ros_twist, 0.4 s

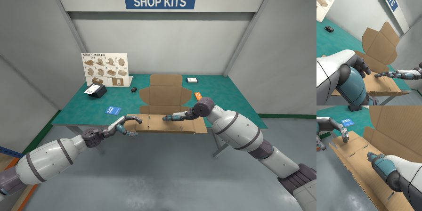R 518 -105 841, -47 23 -85, 81 49 -32, 35, tips 73 128 92, 37 177 120, 6 190 126. L 531 132 869, -12 -95 -27, -99 14 -4, 70, tips 22 -13 153, 30 -103 155, 6 -103 155. Base. Head 0 48. Camera 184 0 1453, 67 0 -74, 0 -100 0

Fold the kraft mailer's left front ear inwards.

right_twist: {linear: {x: 0.000, y: 0.000, z: 0.000}, angular: {x: 0.00, y: 0.00, z: 0.00}}
right_gripper: {position: 0.020}
right_thumb: {thumb_x: 0.000, thumb_y: 0.000, thumb_z: 0.000}
right_index: {index_x: 0.000, index_y: 0.000, index_z: 0.000}
right_middle: {middle_x: 0.000, middle_y: 0.000, middle_z: 0.000}
left_twist: {linear: {x: 0.118, y: -0.040, z: -0.063}, angular: {x: -0.04, y: 0.06, z: -0.06}}
left_gripper: {position: 0.070}
left_thumb: {thumb_x: 0.000, thumb_y: 0.000, thumb_z: 0.000}
left_index: {index_x: 0.000, index_y: 0.000, index_z: 0.000}
left_middle: {middle_x: 0.000, middle_y: 0.000, middle_z: 0.000}
cmd_vel: {linear: {x: 0.000, y: 0.000}, angular: {z: 0.000}}
head: {pan: 0.00, tilt: 0.00}
